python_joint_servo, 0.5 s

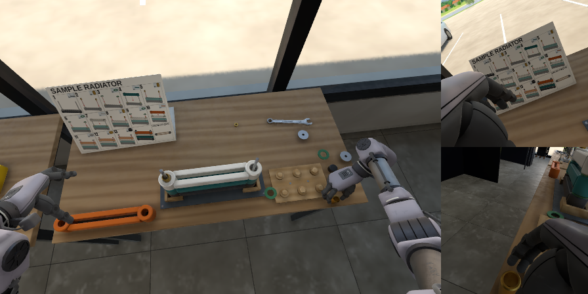R joints 8 41 57 75 -102 -96, 261 -503 34, -40 7 -91, 17 98 0, 40, tips 15 19 124, 23 75 126, 5 74 125, -11 40 66, -27 37 60. L joints 6 36 136 38 -93 33, 450 311 336, 0 -20 -98, -100 0 0, 96, tips 15 12 123, 26 -105 124, 5 -106 125, -16 -106 122, -40 -102 103. Torso joints 602. Base. Head -17 64. Camera 219 -18 874, 42 -13 -90, -30 -96 0
right.servo_j([0.135, 0.715, 0.988, 1.309, -1.781, -1.669])
right.gripper.move(0.040)
right.move_thumb(0.015, 0.019, 0.124)
right.move_index(0.023, 0.075, 0.126)
right.move_middle(0.005, 0.074, 0.125)
right.move_ring(-0.011, 0.040, 0.066)
right.move_little(-0.027, 0.037, 0.060)
left.servo_j([0.099, 0.628, 2.367, 0.668, -1.624, 0.571])
left.gripper.move(0.096)
left.move_thumb(0.015, 0.012, 0.123)
left.move_index(0.026, -0.105, 0.124)
left.move_middle(0.005, -0.106, 0.125)
left.move_ring(-0.016, -0.106, 0.122)
left.move_little(-0.040, -0.102, 0.103)
torso.move(0.602)
base.move(0.000, 0.000, 0.000)
head.move(-0.300, 1.120)

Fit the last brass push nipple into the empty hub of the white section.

right.servo_j([0.133, 0.717, 0.991, 1.310, -1.781, -1.667])
right.gripper.move(0.023)
right.move_thumb(0.015, 0.027, 0.124)
right.move_index(0.021, 0.062, 0.126)
right.move_middle(0.005, 0.065, 0.125)
right.move_ring(-0.011, 0.040, 0.065)
head.move(-0.298, 1.120)
